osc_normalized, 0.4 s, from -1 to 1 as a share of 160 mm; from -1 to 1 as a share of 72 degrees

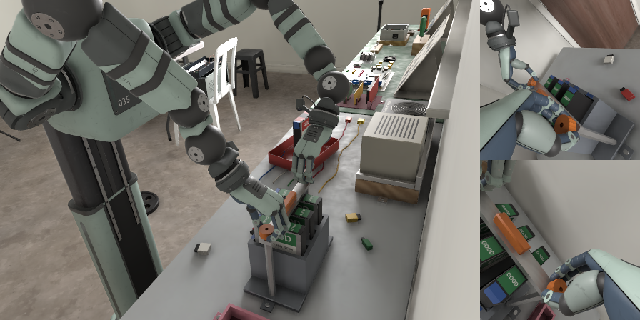R 507 -107 185, -1 1 -100, 100 9 -1, 17, tips 16 25 104, 18 52 105, 3 58 106, -10 51 102. L 510 90 184, -1 -1 -100, 18 98 -1, 20, tips 15 -23 104, 19 -57 105, 3 -56 105, -10 -51 102. Base. Camera 758 -570 650, -46 73 -51, 87 48 -11

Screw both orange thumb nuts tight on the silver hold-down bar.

[0.010, 0.001, 0.002, -0.003, -0.001, -0.167, 0.93, -0.007, -0.020, 0.005, 0.005, 0.012, 0.001, -0.001, 0.012, 0.006, 0.004, -0.006, -0.001, 0.001, 0.002, 0.006, -0.002, -0.001, -0.166, 0.85, -0.009, -0.002, -0.001, 0.000, 0.000, 0.000, 0.000, 0.000, 0.000, 0.000, 0.000, 0.000, 0.000, 0.000, 0.000]
